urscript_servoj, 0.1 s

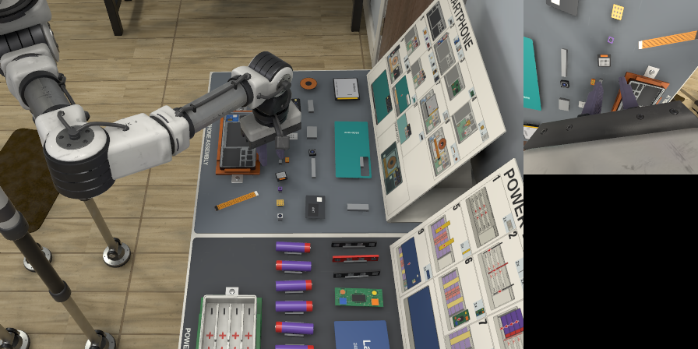R joints 66 96 -97 112 94 -82 108, 693 -83 39, -1 0 -100, -89 -46 1, 30. Torso joints 600. Base. Camera 705 -830 936, -3 61 -79, 100 0 -4
servoj([1.1465, 1.6812, -1.6889, 1.9505, 1.6359, -1.4275, 1.8890])
rq_move(186)
set_torso([0.600])
set_base([0.000, 0.000, 0.0000])

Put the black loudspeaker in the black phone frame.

servoj([1.1563, 1.6755, -1.6911, 1.8807, 1.6324, -1.4331, 2.0027])
set_base([0.000, 0.000, -0.0001])
